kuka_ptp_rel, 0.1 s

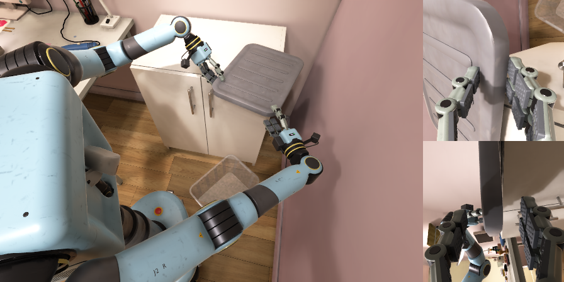R joints 54 -14 31 -103 75 -4, 625 138 842, 4 99 -10, -8 -10 -99, 57. L joints 15 52 99 86 -75 50, 512 364 841, 40 -57 -72, -52 50 -69, 29. Torso joints 340. Camera 292 -246 1466, 14 49 -86, 94 -33 -4

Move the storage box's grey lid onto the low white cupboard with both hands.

R: PTP_REL {A1 -0.49, A2 0.24, A3 1.02, A4 -0.10, A5 0.38, A6 0.49}
L: PTP_REL {A1 1.04, A2 0.57, A3 -2.68, A4 1.40, A5 -0.90, A6 -1.43}
L: GRIP(0.0)
